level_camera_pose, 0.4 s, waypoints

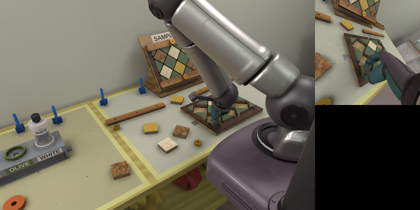R 208 571 768, 1 100 8, 21 -8 98, 18, tips 14 30 125, 23 63 125, 6 63 125, -10 43 56, -22 42 51. Base. Camera 610, -2 53 84, 100 4 0
R552643442501600508521492598018t500500500i500500500m500500500r500500500l500500500 B500500500

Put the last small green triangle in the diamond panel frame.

R552644441504598521520478596004t500512497i500496500m500494498l501499501
